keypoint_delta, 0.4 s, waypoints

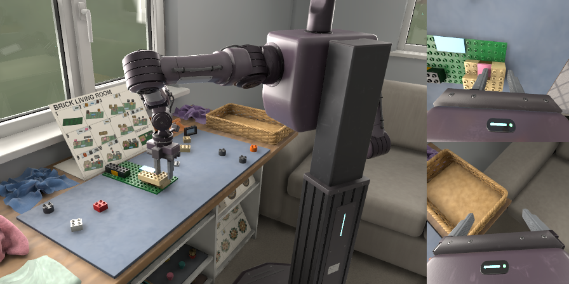R 416 525 1587, -13 74 66, 98 -1 20, 110. L -158 624 1112, 0 100 0, 87 0 -49, 43. Base. Camera 683, 1 41 91, 100 -3 0

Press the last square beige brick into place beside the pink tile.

R500500500 L501498500503500497495500502 B500500500
